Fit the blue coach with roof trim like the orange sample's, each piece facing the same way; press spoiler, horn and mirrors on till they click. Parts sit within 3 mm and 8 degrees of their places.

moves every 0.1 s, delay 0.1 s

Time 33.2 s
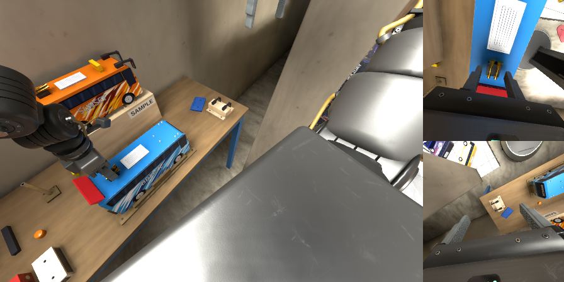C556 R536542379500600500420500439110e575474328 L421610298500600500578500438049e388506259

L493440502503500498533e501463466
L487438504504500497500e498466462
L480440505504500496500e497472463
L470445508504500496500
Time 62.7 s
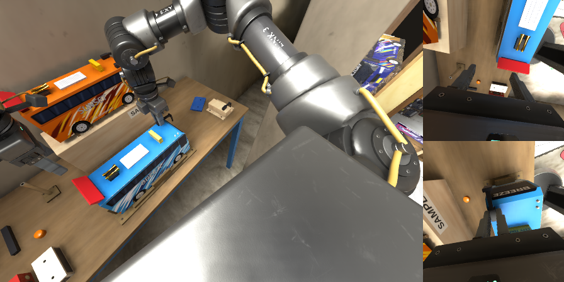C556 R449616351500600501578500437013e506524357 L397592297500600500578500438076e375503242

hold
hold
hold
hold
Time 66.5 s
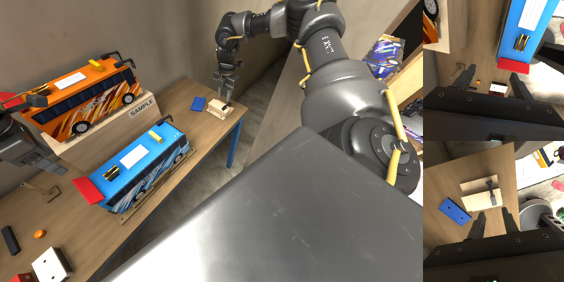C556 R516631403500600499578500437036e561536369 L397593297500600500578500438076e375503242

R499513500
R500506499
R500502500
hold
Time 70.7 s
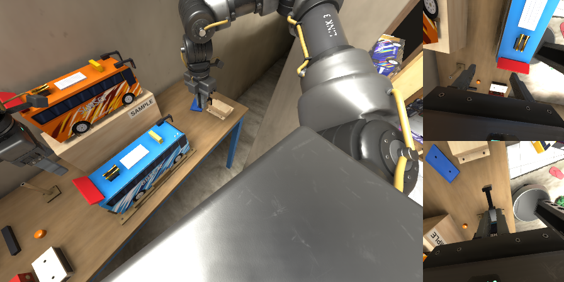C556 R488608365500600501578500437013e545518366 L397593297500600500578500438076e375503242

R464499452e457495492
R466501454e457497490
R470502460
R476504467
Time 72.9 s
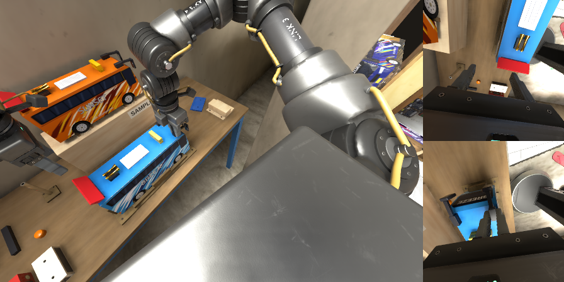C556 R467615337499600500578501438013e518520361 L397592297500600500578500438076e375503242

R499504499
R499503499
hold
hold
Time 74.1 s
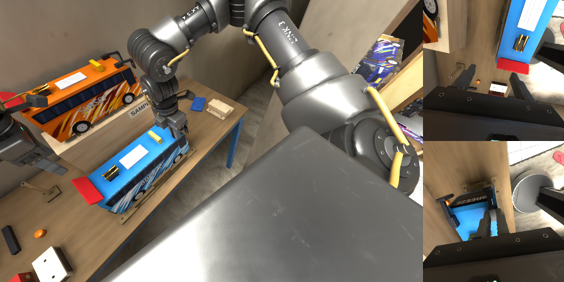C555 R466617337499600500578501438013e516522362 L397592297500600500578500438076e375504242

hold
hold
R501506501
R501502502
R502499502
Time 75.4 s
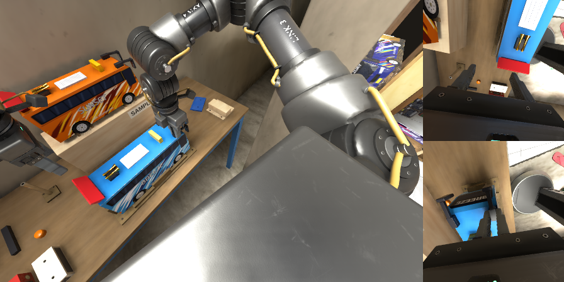C556 R467616337500600500578500438013e517521361 L398592297500600500578500438076e375503242

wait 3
R501498500
hold
hold
R501502500e501498500
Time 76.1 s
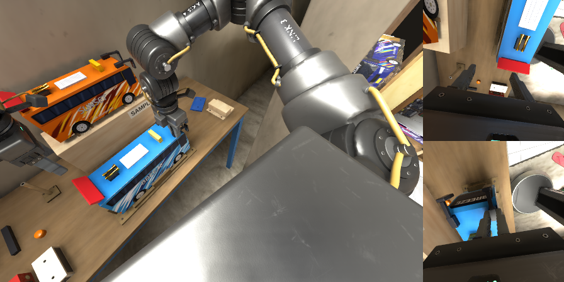C556 R467615337500600500578500438013e517521361 L398592297500600500578500438076e375503242

R501505500
hold
R501502500500500500518
hold
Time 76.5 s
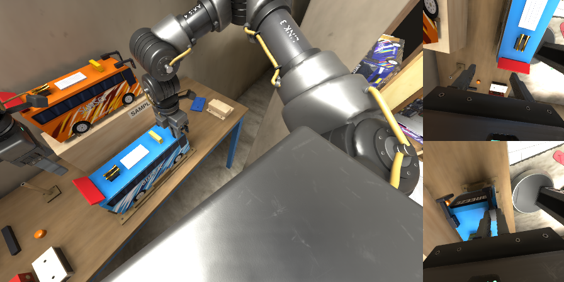C556 R467617337499600500579501438013e517521362 L397593297500600500578500438076e375503242

hold
hold
R500500500
hold
hold
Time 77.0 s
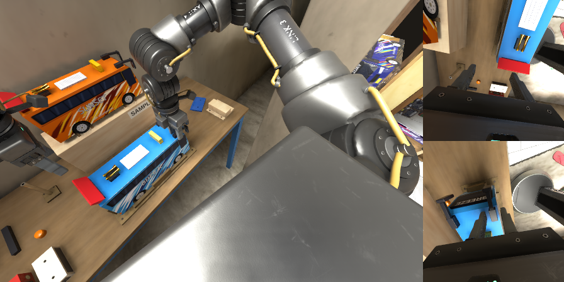C556 R467617337499600500579500438031e517521361 L397593297500600500578500438076e375503242

hold
R500496500
R500490500
R500476500
R502464501
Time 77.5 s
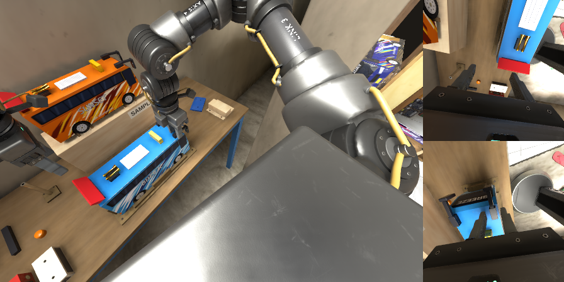C556 R467614337499600500579500438031e517520361 L397593297500600500578500438076e375503242

R505454503
R510452507500500499540
R518457513500500499540e529470493
R525465519500500499540e536467491
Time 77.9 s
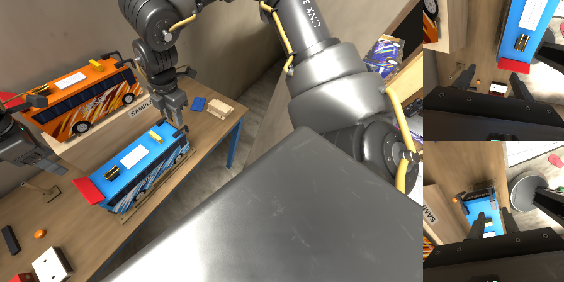C555 R470596339500600500579500438044e524509359 L398593297500600500578500438076e375503242

R527477520500500500529e535477494
R524487518e529489498
R517495512
R508498507500500499500
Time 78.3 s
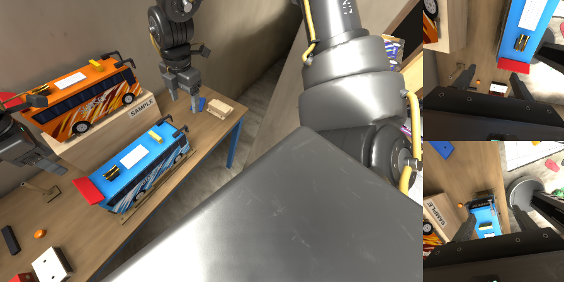C555 R479588347499600500578501438080e537500357 L397592297500600500578500438076e375503242

R502499503
hold
hold
hold
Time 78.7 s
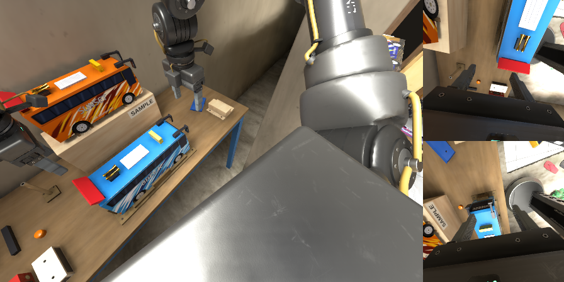C555 R481587348500600500579500438080e540500357 L398593297500600500578500438076e375503242

hold
hold
hold
hold
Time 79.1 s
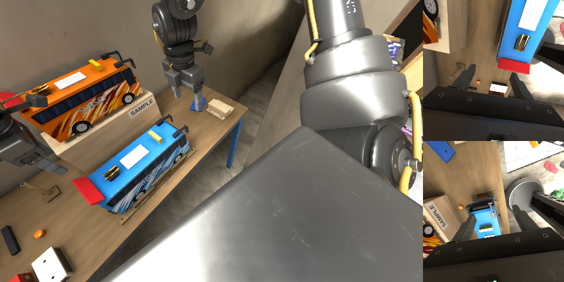C556 R481587348500600500579500438080e539500357 L397592297500600500578500438076e375503242

hold
hold
hold
hold
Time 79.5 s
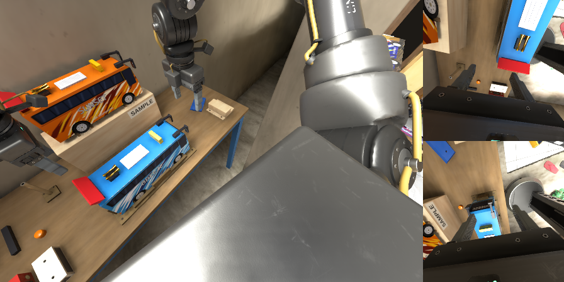C555 R481587348500600500579500438080e539500357 L397592297500600500578500438076e375503242

hold
hold
hold
hold
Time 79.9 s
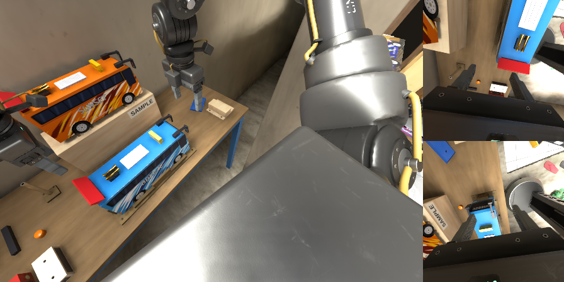C556 R481587348500600500579500438080e539500357 L397592297500600500578500438076e375503242

done
